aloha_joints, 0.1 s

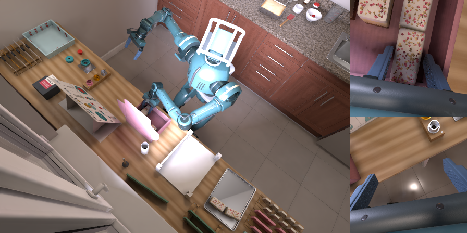R joints 91 100 -64 130 -90 82 31, 374 -397 271, 55 1 -83, 1 -100 0, 110. L joints 79 -1 -95 92 -127 94 109, 446 -72 52, 44 10 -89, 25 -97 1, 52. Torso joints 370. Base. Camera 816 514 1357, -35 -30 -89, -82 56 14
[1.378, -0.012, -1.656, 1.608, -2.219, 1.638, 1.896, 0.47, 1.594, 1.737, -1.117, 2.270, -1.564, 1.430, 0.543, 1.00, 0.370, 0.000, 0.000, 0.000]

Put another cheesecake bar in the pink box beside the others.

[1.439, 0.012, -1.589, 1.681, -2.152, 1.720, 1.905, 0.59, 1.594, 1.736, -1.117, 2.270, -1.564, 1.431, 0.544, 1.00, 0.370, 0.000, 0.000, 0.000]
